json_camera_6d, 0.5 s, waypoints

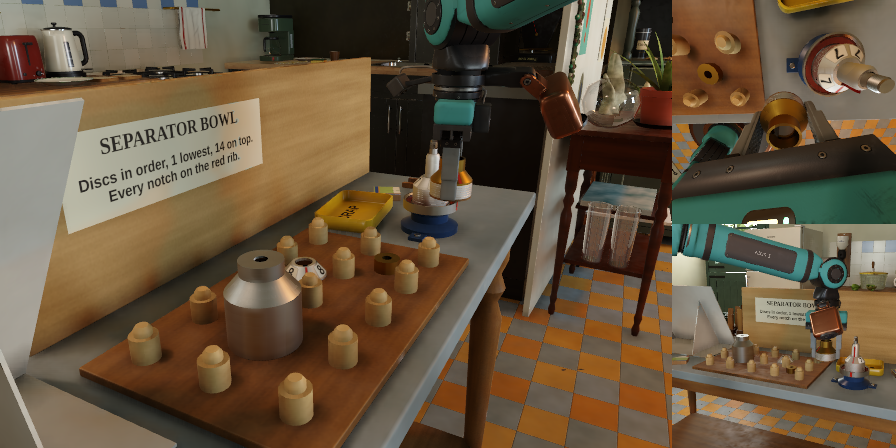R 162 -56 739, 1 93 36, 28 -34 90, 56. Camera 306, -1 -94 -35
{"arm": {"position": [0.162, -0.056, 0.739], "rotation": [-0.960, -0.095, 0.263, 0.280, -0.343, 0.897], "gripper": 0.056}}

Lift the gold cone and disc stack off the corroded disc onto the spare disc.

{"arm": {"position": [0.163, 0.016, 0.758], "rotation": [-0.884, -0.159, 0.440, 0.468, -0.317, 0.825], "gripper": 0.046}}
